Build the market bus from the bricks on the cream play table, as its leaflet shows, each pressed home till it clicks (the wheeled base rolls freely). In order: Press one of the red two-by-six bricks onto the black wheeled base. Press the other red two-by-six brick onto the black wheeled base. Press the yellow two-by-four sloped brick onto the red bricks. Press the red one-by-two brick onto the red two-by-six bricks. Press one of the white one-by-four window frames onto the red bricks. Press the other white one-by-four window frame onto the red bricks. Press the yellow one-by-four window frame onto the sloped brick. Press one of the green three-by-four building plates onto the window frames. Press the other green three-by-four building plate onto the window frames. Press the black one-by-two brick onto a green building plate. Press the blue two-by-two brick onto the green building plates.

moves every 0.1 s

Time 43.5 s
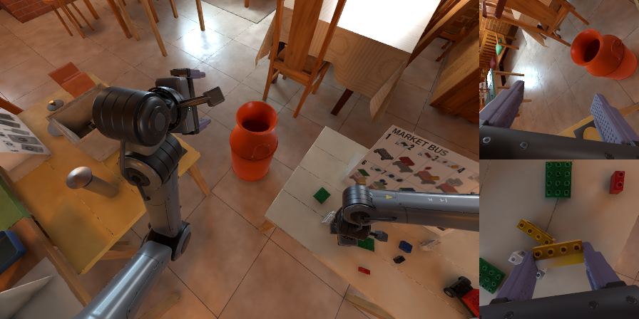C563 R597683263531595496487500401063e633572257 L477581332523561576506577436094e453631257

R548497478500513499500e536504432
R548497478500514499500e528503431
R548497479500514500500e520500432
R549497479500513500500e513496438
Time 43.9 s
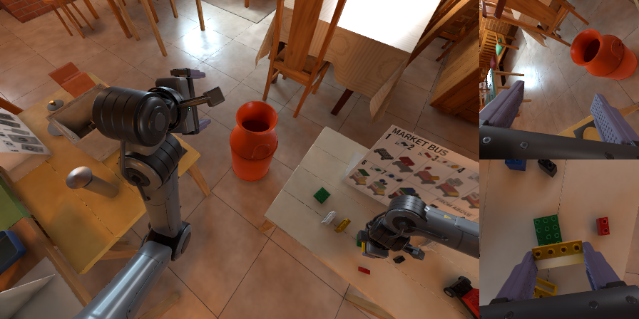C563 R619681254530595489466500406063e646572226 L477581332523561576506577436094e453631257

R548497480500513500500e507495446
R547497480500513500500e503493453
R547497479500513499500e501492460
R548497479500513499500e499492466
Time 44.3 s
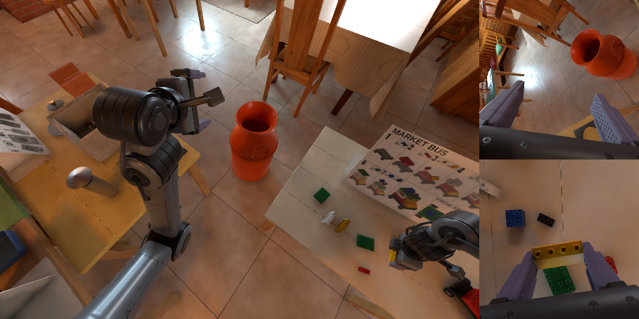C563 R641680244527595483448500415063e648570204 L477581332523561576506577436094e453631257

R547497480500513500500
R547497480500513500500
R547497480501513499500
R547496480500514499500
